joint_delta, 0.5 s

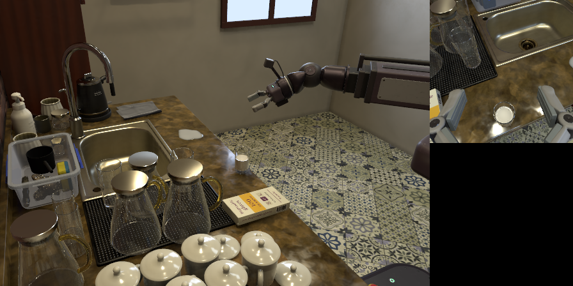R joints -45 9 8 39 -36 135, 460 516 1036, 31 84 -45, 94 -34 0, 70. Torso joints 624. Camera -418 1051 1454, 79 -38 -48, -42 -91 1

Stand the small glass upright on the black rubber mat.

R501499499515507487500 T442
